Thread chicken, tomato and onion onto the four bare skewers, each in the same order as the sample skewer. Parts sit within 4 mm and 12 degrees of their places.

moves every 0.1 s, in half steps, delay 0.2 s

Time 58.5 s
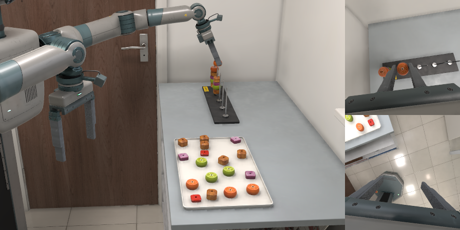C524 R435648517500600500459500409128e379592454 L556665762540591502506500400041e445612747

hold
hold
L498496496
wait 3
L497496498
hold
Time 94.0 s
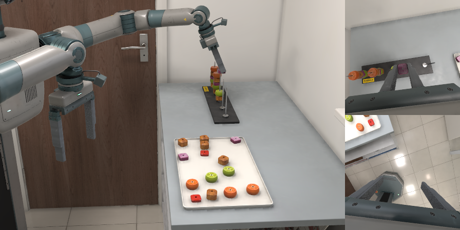C524 R435648517500600500459500409128e379592454 L557663732540592501505499400033e446612746

hold
hold
hold
hold
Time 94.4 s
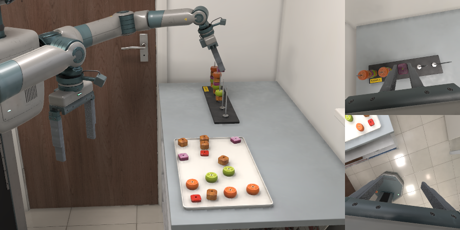C524 R435648517500600500459500409128e379592454 L557665740540592502505500400033e446613746

hold
hold
hold
L496496495
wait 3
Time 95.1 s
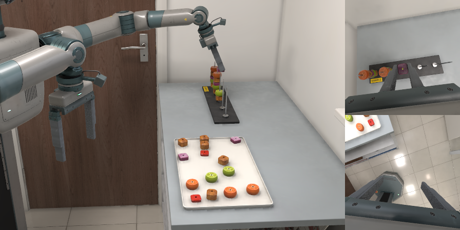C524 R435648517500600500459500409128e379592454 L557665740540591502505500400033e445613747

hold
L497504498
L497512498
L497524498
L497536498
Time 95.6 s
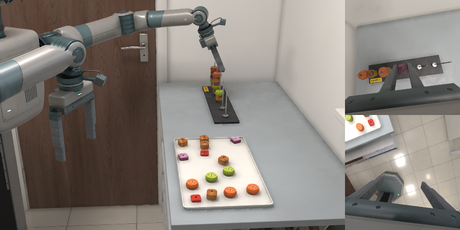C524 R435648517500600500459500409128e379592454 L557666740540591502505500400033e445613747

L498556499
L497576501
L497590501e504508498
L496594499
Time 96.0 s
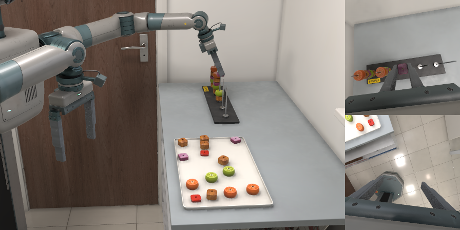C524 R435648517500600500459500409128e379592454 L557674740540592502505500400033e445614747

L497580498
L497560498498500499514
L498534499
hold
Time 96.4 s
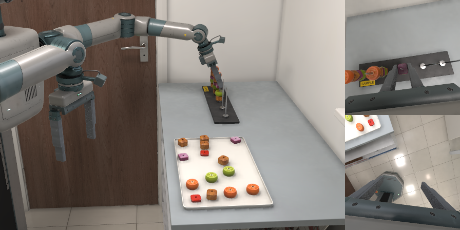C524 R435648517500600500459500409128e379591454 L557687740540591502505500400035e445616747

hold
hold
hold
L487472498
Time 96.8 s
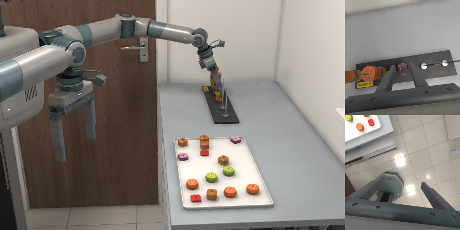C524 R435648517500600500459500409128e379591454 L557690740541591502505499400047e446616747

L474450492
L451430473
L433428446
L426444416500496500500
L428464391500494500500
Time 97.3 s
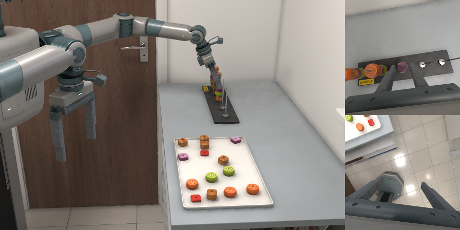C524 R435648518500600500459500409128e379591454 L553683738541591502505499400047e440615750

L435486373502490501500
L442498366502488501500
L445506361500484500500
L447510362499482502500
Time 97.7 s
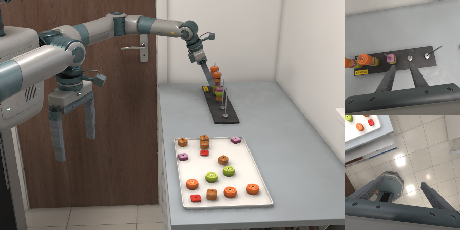C524 R435648517500600500459500409128e379591454 L543678722541591504509500400047e437616752

L447512362499480502500
Re502504501 L450514362499480502500e561488459
L450516362500480500500e568482451
L450514362500478500500
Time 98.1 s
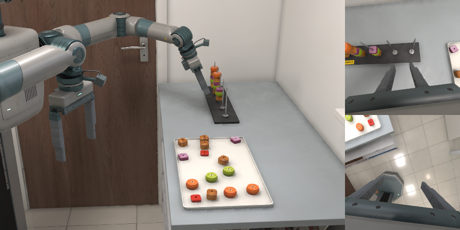C524 R435648517500600500459500409128e379591454 L535679700540591508519500402047e443615748

L448516360500478500500
L449518363500478500500
L448522365499478502500
L448522365499478502500e594486401
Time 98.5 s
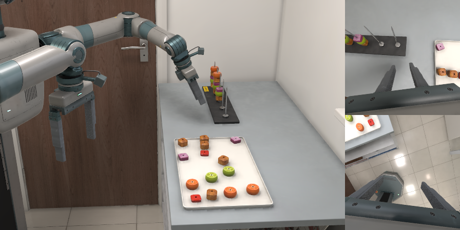C524 R435648517500600500459500409128e379592454 L528682679539591513530500405047e455612739

L448524365499480502500e593486391
L447528367500480500500
L445534368500482500500
L447542374500482500500
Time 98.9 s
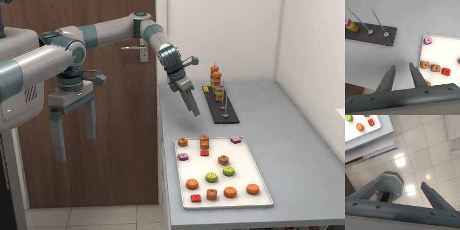C524 R435648517500600500459500409128e380592454 L521686658537591517541500409047e469610724

L453544393
L463542418498490499500
L475530450
hold
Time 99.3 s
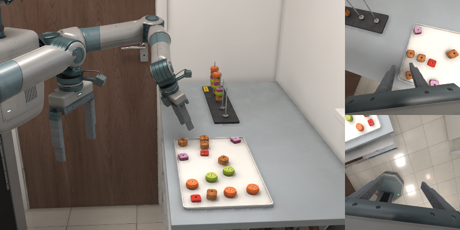C524 R435648517500600500459500409128e379592454 L513693639536591520549501413047e480613706

hold
hold
hold
hold
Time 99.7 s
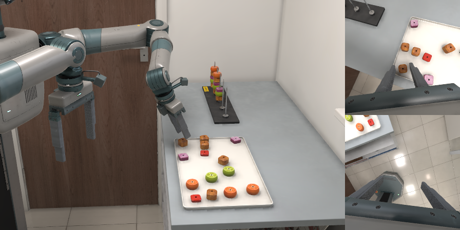C524 R435648517500600500459500409128e379592454 L511696635536591521550500414047e482614703

hold
L499498502
L501498503
hold
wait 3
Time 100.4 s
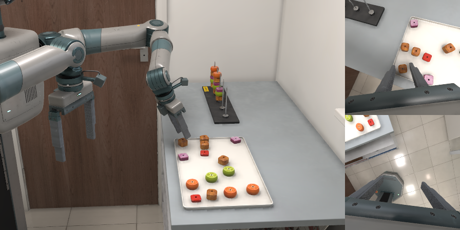C524 R435648517500600500459500409128e379592454 L512696635535591520550500414047e482614703

L497522501500502500500e502508497
L496542502500504500497e503516495
L496552502e503522492
L497546501500504500497
hold
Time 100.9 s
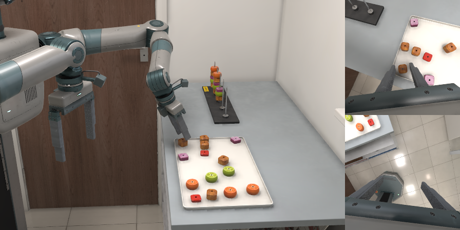C524 R435648517500600500459500409128e379592454 L511700635536591520549500413044e482616703

L497514501500500500497
L497504501500500500500
L497500501500500500497
hold
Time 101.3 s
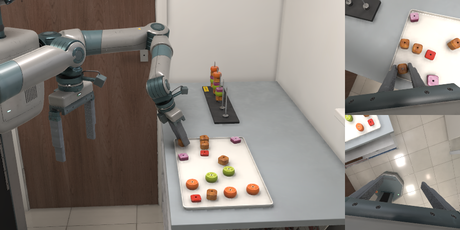C524 R435648517500600500459500409128e379592454 L511705635536591520548500413038e482618703

L500498500500500500497
hold
L500498500500500500497
hold
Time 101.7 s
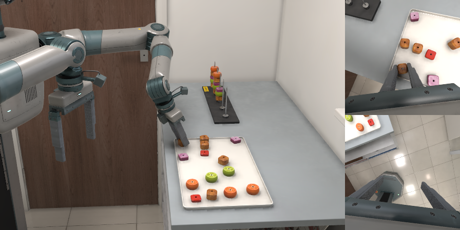C524 R435648517500600500459500409128e379592454 L511705635536591520548500412033e482618703

L497498501
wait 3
L499472502
L501446506
L512420529498502499500
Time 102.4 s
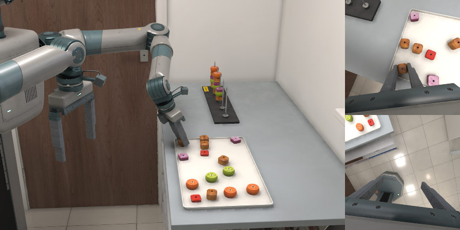C524 R435648517500600500459500409128e379592454 L511705635535591520548500412032e482618703

L524410559500506500500e465456568
L536414591500510500500e448458590
L546426609500512500500
L551440622500514500500
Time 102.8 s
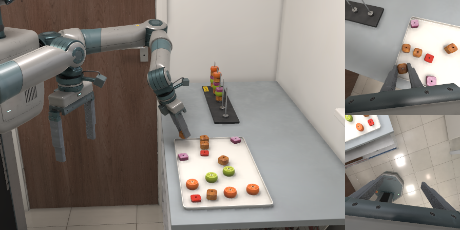C524 R435648517500600500459500409128e379592454 L514693640536591519547500412032e478611712

L555448627500516500500
L556452630500516500500
L555454632501518498500
L555456632501518498500
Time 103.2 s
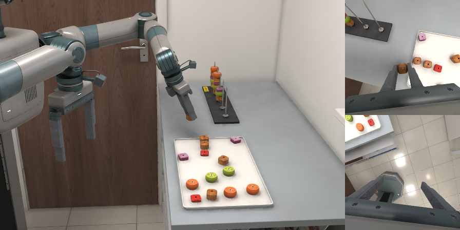C524 R435648517500600500459500409128e379592454 L522684658537592516540500408032e465610729

L555458632501518498500
L556458633501518498500e433506559
L555460632501518498500e442506548
L555460632501518498500e446504541
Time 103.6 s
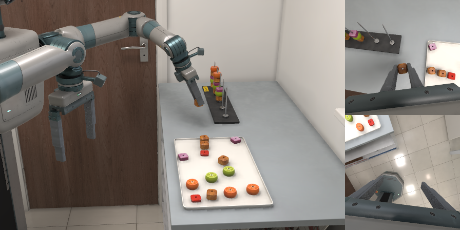C524 R435648517500600500459500409128e379592454 L531678679538592512531500405032e453612741

L555460632501518498500
L556460630501518498500
L555460632501518498500
L556462633501516498500
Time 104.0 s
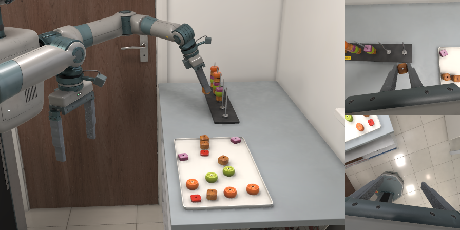C524 R435648517500600500459500409128e379592454 L540672700539592508521500402032e445613747

L556462633501516498500
L556468633501516498500
L554472629501514498500
L548480613501510498500
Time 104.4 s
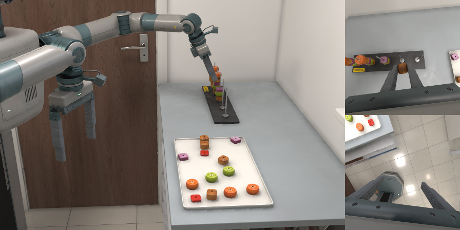C524 R435648517500600500459500409128e379592454 L549667720540592505512500401032e443613748

L536488591501506498500
L522494558501504498500
hold
hold
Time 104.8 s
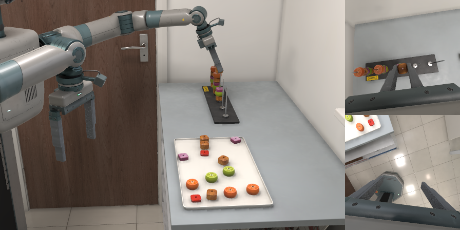C524 R435648518500600500459500409128e379592454 L556664738540592502506499400032e445612747

hold
hold
hold
hold
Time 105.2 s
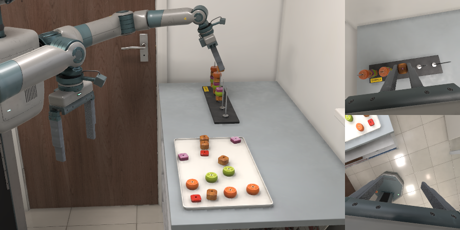C524 R435648517500600500459500409128e379592454 L557664740541591502506500400032e445612747

hold
L497496498
hold
L498496496
hold
L497496498
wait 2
L497502498
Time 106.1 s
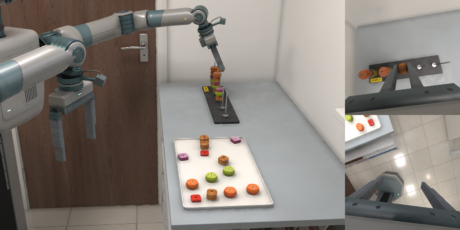C524 R435648517500600500459500409128e379592454 L557664740541591502506500400032e445612747

L497510498
L497522498
L497534501
L497550501
L497564501
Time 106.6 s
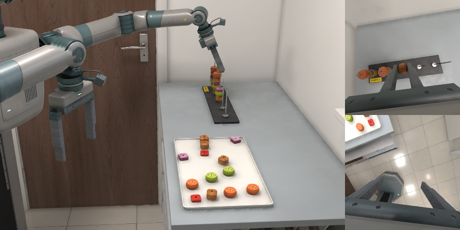C524 R435648517500600500459500409128e379592454 L557666740541591502506500400032e445613747

L497572498
L497574498
L497564498
L496550499500500500514
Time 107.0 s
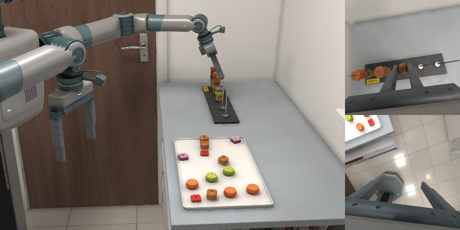C524 R435648517500600500459500409128e379592454 L557675740540591502506500400032e445614747

L496530499
hold
hold
hold
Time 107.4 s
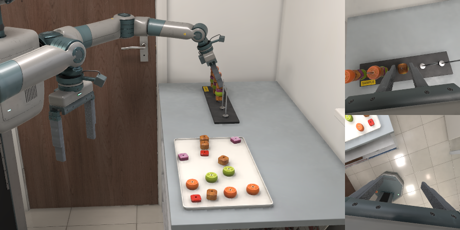C524 R435648517500600500459500409128e379592454 L557685740540592502506500400046e445616747

hold
L485476497
L472456489
L452446456
L440454420
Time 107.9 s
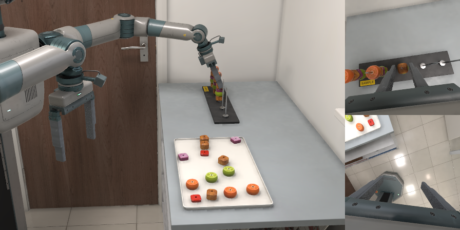C524 R435648517500600500459500409128e379592454 L556684740540591502506500400046e443616748

L438470387
L447484367
L457494354
Re503502502 L465500350e532488480
